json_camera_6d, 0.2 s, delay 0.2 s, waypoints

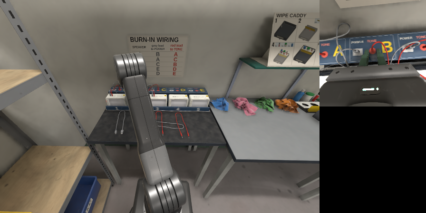R -175 -146 987, 2 24 97, 100 0 -2, 23. Base. Head 3 38. Camera 623, 0 -79 -62
{"arm": {"position": [-0.175, -0.146, 0.987], "rotation": [0.007, -0.972, 0.237, 1.000, 0.002, -0.018], "gripper": 0.023}, "base": [0.000, 0.000, 0.000], "head": [0.052, 0.662]}

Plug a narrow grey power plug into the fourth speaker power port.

{"arm": {"position": [-0.176, -0.165, 0.921], "rotation": [0.014, -0.972, 0.234, 1.000, 0.010, -0.015], "gripper": 0.023}, "base": [0.000, 0.000, 0.000], "head": [0.052, 0.662]}
